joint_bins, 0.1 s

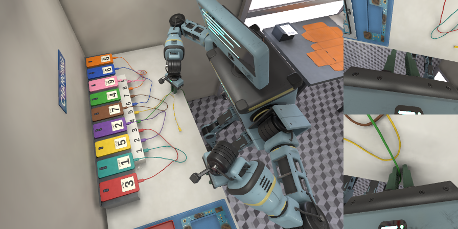R joints 104 69 -93 142 76 -84 48, 323 -261 862, 0 2 -100, 44 -90 -2, 11. L joints 136 72 -81 124 111 -110 54, 370 343 1092, 1 1 -100, -2 -100 -1, 23. Torso joints 407. Base. Camera 566 494 1857, -15 -51 -85, -96 29 0

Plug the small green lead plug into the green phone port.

127 138 129 124 130 130 115 28 128 128 128 128 128 128 128 54 128 128 128 128
